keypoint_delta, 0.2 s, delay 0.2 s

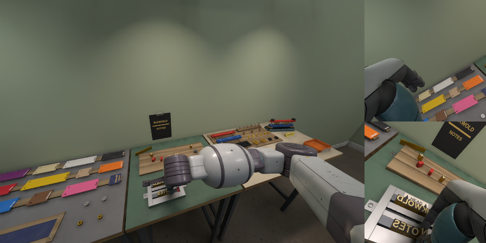R -54 548 351, 1 100 -9, -16 9 98, 3, tips 21 42 154, 24 75 156, 9 54 86. L -508 119 182, 0 100 0, 35 0 -94, 119, tips 22 14 152, 30 -130 154, 6 -130 154. Camera 597, 0 48 88, 100 0 0

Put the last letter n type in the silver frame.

R503505490493502523495499514t501505499i501495499m500500500 L500500500
